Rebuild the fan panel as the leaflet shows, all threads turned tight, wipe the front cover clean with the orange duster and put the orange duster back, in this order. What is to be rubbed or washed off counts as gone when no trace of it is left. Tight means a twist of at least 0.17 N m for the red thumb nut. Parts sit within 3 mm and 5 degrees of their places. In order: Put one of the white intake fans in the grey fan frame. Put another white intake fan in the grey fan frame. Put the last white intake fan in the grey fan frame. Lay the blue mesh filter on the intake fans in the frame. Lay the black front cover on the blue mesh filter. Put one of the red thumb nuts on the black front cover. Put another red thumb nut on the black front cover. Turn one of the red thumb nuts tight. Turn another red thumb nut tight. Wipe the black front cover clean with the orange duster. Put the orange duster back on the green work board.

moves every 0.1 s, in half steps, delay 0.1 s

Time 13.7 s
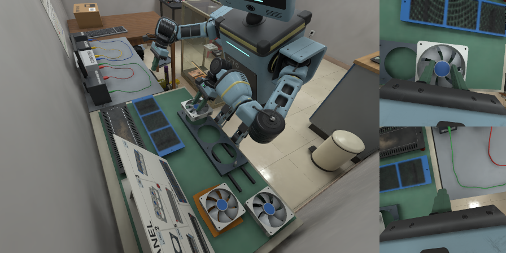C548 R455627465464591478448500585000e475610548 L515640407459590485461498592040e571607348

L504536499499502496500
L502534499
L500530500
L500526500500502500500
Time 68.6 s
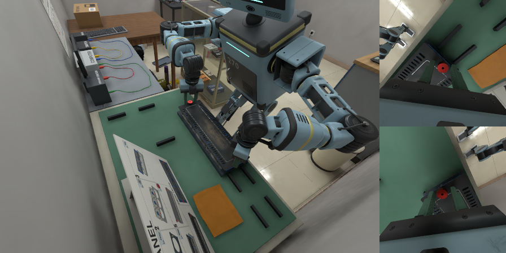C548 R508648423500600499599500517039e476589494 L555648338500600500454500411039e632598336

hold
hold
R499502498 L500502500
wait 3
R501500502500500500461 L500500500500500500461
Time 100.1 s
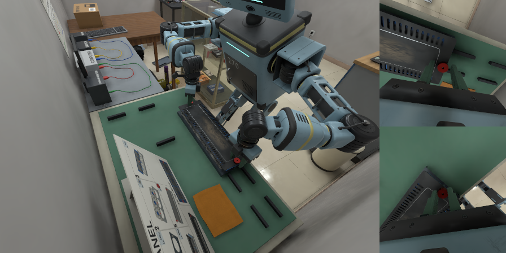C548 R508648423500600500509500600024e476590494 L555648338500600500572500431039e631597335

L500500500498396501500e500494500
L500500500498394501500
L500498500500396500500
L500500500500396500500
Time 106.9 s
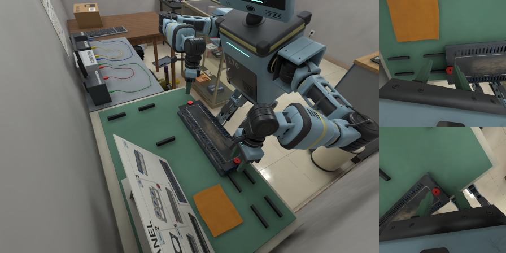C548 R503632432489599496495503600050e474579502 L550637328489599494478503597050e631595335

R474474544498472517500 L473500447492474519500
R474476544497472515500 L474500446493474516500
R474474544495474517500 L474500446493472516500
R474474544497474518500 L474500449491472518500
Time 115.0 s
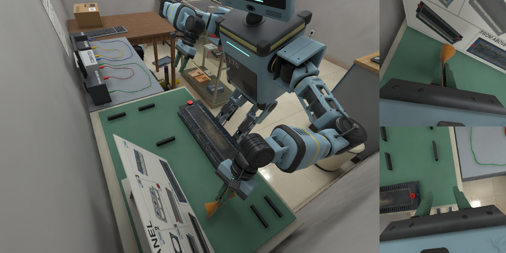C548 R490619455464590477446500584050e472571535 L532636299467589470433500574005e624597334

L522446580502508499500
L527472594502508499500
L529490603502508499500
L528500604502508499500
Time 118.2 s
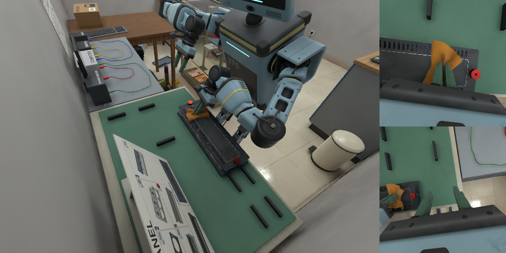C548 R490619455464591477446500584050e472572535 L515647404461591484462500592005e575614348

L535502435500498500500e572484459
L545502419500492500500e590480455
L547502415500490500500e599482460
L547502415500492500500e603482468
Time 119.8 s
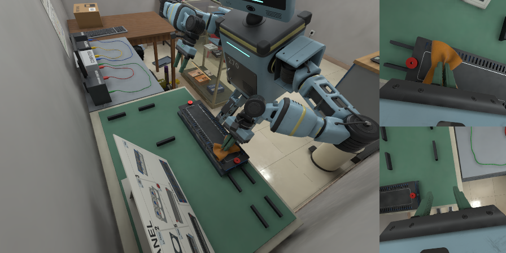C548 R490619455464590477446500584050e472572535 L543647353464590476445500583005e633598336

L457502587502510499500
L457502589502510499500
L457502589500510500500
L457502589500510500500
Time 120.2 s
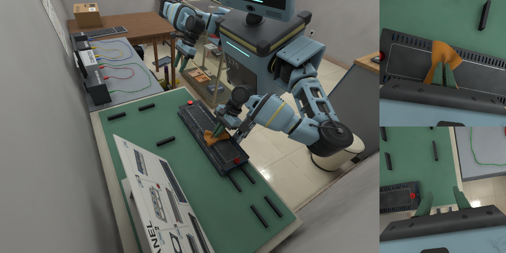C548 R490619455464591477446500584050e472572535 L533647374463590479451500587005e608607336

L458502588500510500500e395524523
L458502588500510500500e396520531
L458502588500510500500e398520539
L459502585500510500500e403516543
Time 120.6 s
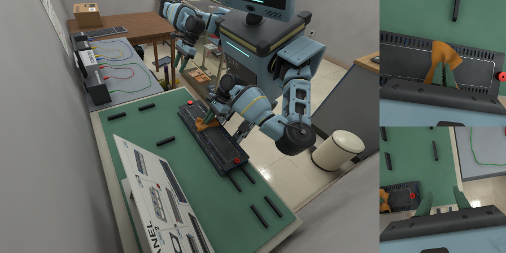C548 R490619455464591477446500584050e472571535 L524647393461590482458500591005e586612342

L464502573500508500500
L475502554502506499500
L497502513
L519502469
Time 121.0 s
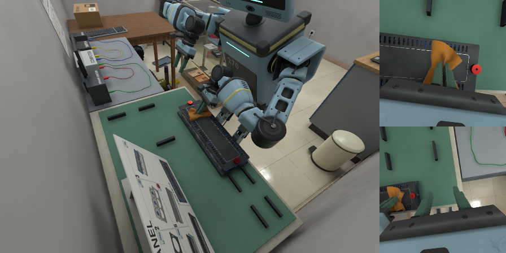C548 R490619455464591477446500584050e472572535 L518647405461591484462500592005e574614348

L536502437500496500500
L544502421500492500500
L546502414499492498500
L547502412499490498500e606472465
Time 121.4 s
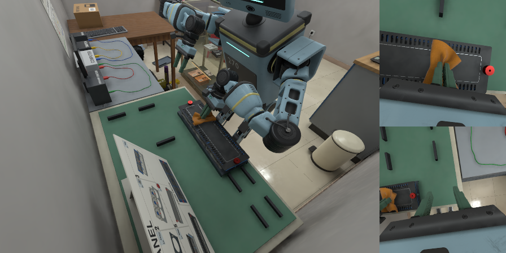C548 R490619455464590477446500584050e472572535 L525647392461590483459499591005e593611339

L549502414500490500500
L550502413500490500500
L549502414499490498500
L547502415500490497500
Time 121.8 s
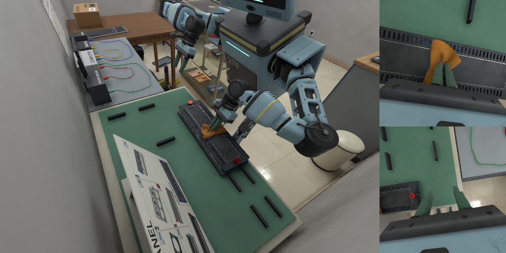C548 R490619455464591477446500584050e472572535 L536647374462590480452499588005e617605335

L547504412502490499500
L547504415500490500500
L540502429499492498500
L530502445499494498500
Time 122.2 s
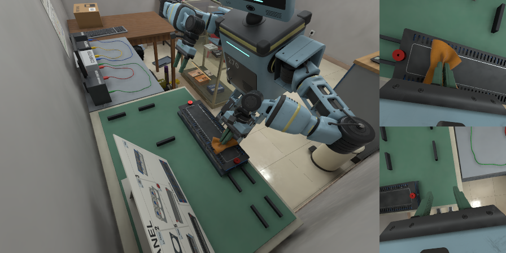C548 R490619455464590477446500584050e472572535 L545647356464590477446500584005e636597337

L518502468
hold
hold
hold
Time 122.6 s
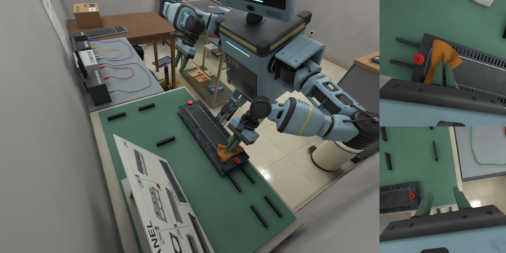C548 R490619455464591477446500584050e472572535 L548647351464590477445500584005e640595338

L500474500
L499444496
L494420479500498500500
L487418459500496500500
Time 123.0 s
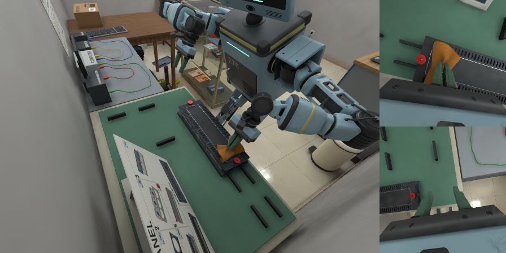C548 R490619455464591477446500584050e472571535 L548641350464590476445500583005e640594338

L477442431500494500500
L471474407498492501500
L468494397498490501500e479500494
L467502396498490501500
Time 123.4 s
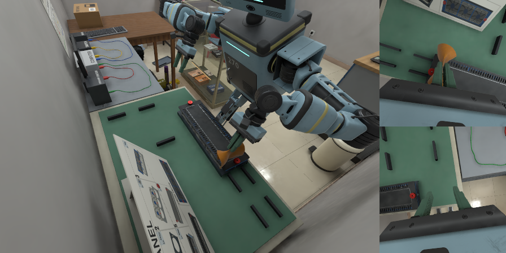C548 R490619455464591477446500584050e472572535 L543628333465590475441500581005e636593336

L467502393497490503500
L469506396497490503500
L470514400498492501500
L472528409497492500500
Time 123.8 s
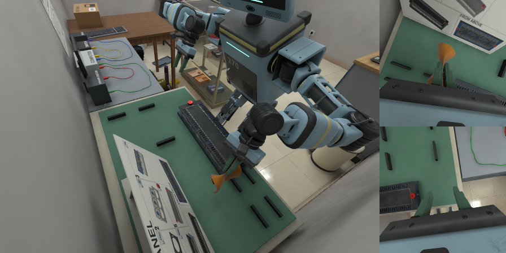C548 R490619455464590477446500584050e472572535 L536629310466590472435499576005e628595335

L479552437
L489574468
L497580487498498501500
L500574497
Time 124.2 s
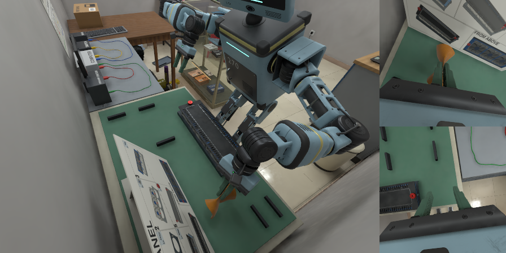C548 R490619455464591477446500584050e472572535 L532639299467590471433500575005e624598334

L501570502
L501566502
L500556503
L500542500
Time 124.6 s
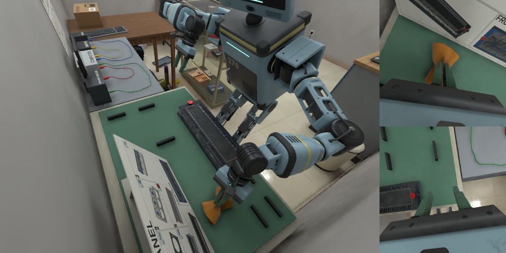C548 R490619455464591477446500584050e472572535 L532655298467590470433500574005e624603335

L500524500
hold
hold
hold
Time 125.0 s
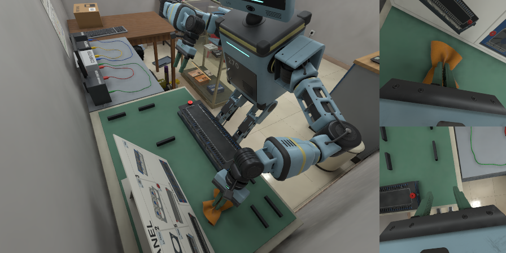C548 R490619455464590477446500584050e472572535 L532660298466589470433500574005e624604335

L501506502500500500540
L501506502500500500540
L500506500502500499540
L500506500502500499540
L500506500500500500527
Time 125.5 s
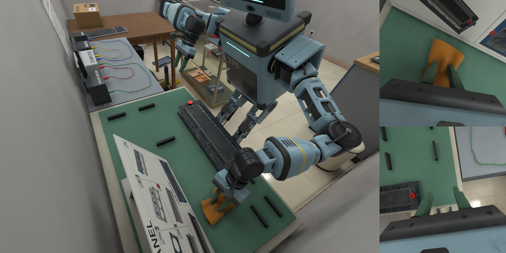C548 R490619455464591477446500584050e472572535 L532660298466589470433499574035e624604335

hold
L503506500500500497500
hold
L503492500
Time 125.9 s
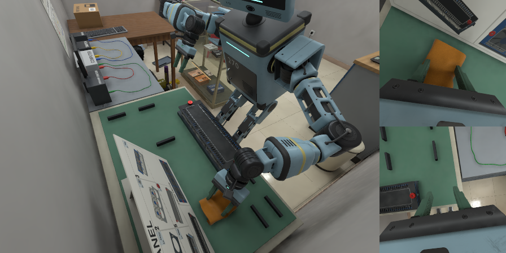C548 R490619455464591477446500584050e472572535 L532660298466589470433500574061e624604335

L504468502
L509438505e513470497
L516414513e522464498
L523404522
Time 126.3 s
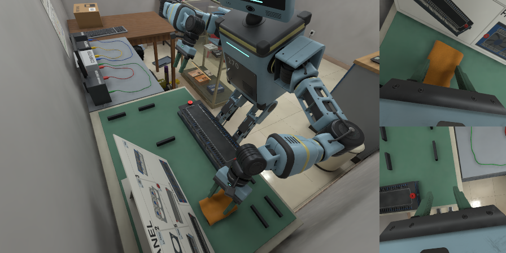C548 R490619455464591477446500584050e472572535 L533653299467589470433500574062e625601335

L528406528
L527416524
L524432519
L516456513
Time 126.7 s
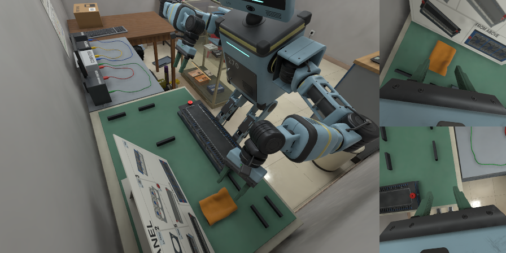C548 R490619455464591477446500584050e472572535 L539633304467589470433500574062e631595335

L507480505
hold
hold
hold
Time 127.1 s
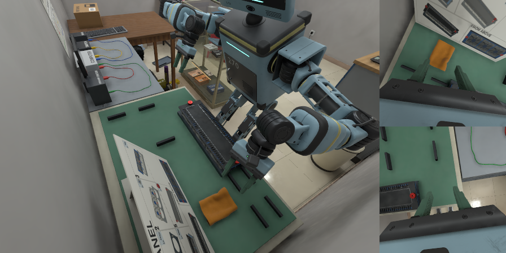C548 R490619455464591477446500584050e472572535 L541627306467589470433500574062e633594336

hold
hold
hold
hold
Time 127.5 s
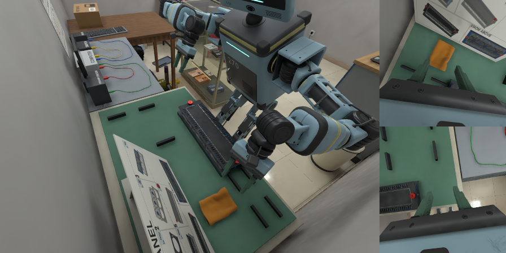C548 R490619455464591477446500584050e472572535 L541627306467589470433500574062e633594336

hold
hold
hold
hold
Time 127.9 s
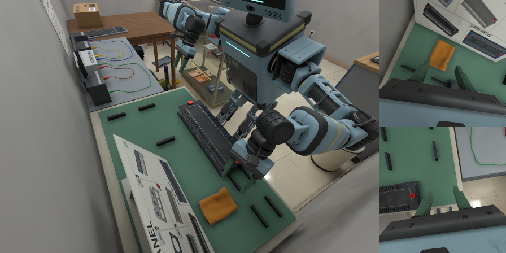C548 R490619455464591477446500584050e472572535 L541627306467589470433500574062e633594336

done
